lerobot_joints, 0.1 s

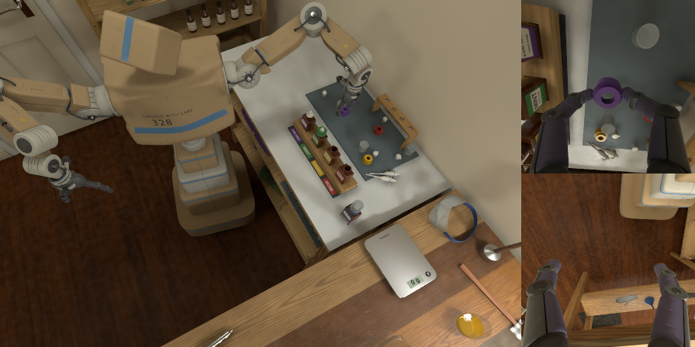R joints -13 140 24 126 -58 37 65, 301 -362 185, 0 0 -100, 0 100 0, 126, tips 0 -74 146, 0 74 147. L joints 26 123 -48 91 -69 29 9, 146 677 120, 0 1 -100, -39 92 1, 35, tips 0 26 145, 0 -26 146. Torso joints 475. Base. Camera 823 144 1145, -42 10 -90, 25 97 -1
{"right_j1.pos": -13.4, "right_j2.pos": 140.1, "right_j3.pos": 23.5, "right_j4.pos": 125.8, "right_j5.pos": -57.7, "right_j6.pos": 37.4, "right_j7.pos": 64.6, "right_grip.pos": 100, "right_thumb_x.pos": 0.0, "right_thumb_y.pos": -74.4, "right_thumb_z.pos": 146.1, "right_index_x.pos": 0.0, "right_index_y.pos": 73.6, "right_index_z.pos": 146.7, "left_j1.pos": 25.8, "left_j2.pos": 122.9, "left_j3.pos": -48.2, "left_j4.pos": 90.6, "left_j5.pos": -69.3, "left_j6.pos": 28.7, "left_j7.pos": 8.8, "left_grip.pos": 28, "left_thumb_x.pos": 0.0, "left_thumb_y.pos": 25.7, "left_thumb_z.pos": 145.4, "left_index_x.pos": 0.0, "left_index_y.pos": -25.9, "left_index_z.pos": 145.7, "t1.pos": 474.8, "forward.pos": 0.0, "left.pos": 0.0, "turn_left.pos": 0.0}

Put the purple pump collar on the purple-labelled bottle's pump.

{"right_j1.pos": -13.4, "right_j2.pos": 140.0, "right_j3.pos": 23.5, "right_j4.pos": 125.8, "right_j5.pos": -57.7, "right_j6.pos": 37.4, "right_j7.pos": 64.5, "right_grip.pos": 100, "right_thumb_x.pos": 0.0, "right_thumb_y.pos": -74.4, "right_thumb_z.pos": 146.1, "right_index_x.pos": 0.0, "right_index_y.pos": 73.6, "right_index_z.pos": 146.8, "left_j1.pos": 26.8, "left_j2.pos": 127.7, "left_j3.pos": -46.4, "left_j4.pos": 97.5, "left_j5.pos": -69.7, "left_j6.pos": 31.1, "left_j7.pos": 34.5, "left_grip.pos": 16, "left_thumb_x.pos": 0.0, "left_thumb_y.pos": 13.1, "left_thumb_z.pos": 141.6, "left_index_x.pos": 0.0, "left_index_y.pos": -7.5, "left_index_z.pos": 139.8, "t1.pos": 474.7, "forward.pos": -0.1, "left.pos": 0.0, "turn_left.pos": 0.0}
